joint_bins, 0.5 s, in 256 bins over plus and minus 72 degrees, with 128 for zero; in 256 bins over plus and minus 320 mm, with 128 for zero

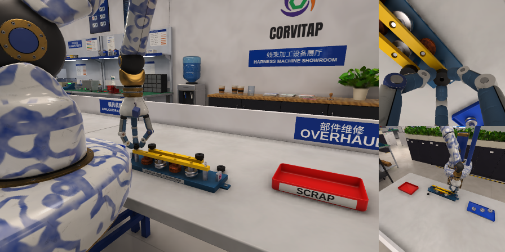R joints 16 39 45 125 -49 36 -44, 407 138 898, 0 0 -100, -31 95 0, 19, tips 0 -18 146, 15 9 146, -15 8 146. Torso joints 590. Base. Camera -94 -361 1111, 84 50 -22, 52 -86 0

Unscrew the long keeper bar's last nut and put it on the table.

143 142 149 128 107 144 29 7 128 128 128 128 128 128 128 128 128 128 128 128 128
